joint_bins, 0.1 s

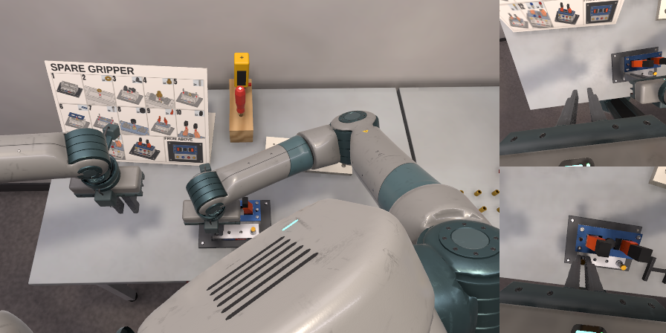R joints 53 15 -94 113 51 -92 115, 387 15 58, 0 0 -100, -29 -96 0, 11. L joints 97 41 -121 129 77 -66 -108, 455 195 209, 0 0 -100, -29 -96 0, 23. Torso joints 929. Base. Camera 72 36 1053, 42 -15 -90, -31 -95 1

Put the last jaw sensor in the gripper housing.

128 128 128 128 128 128 127 51 128 128 128 128 128 128 128 46 128 128 128 128
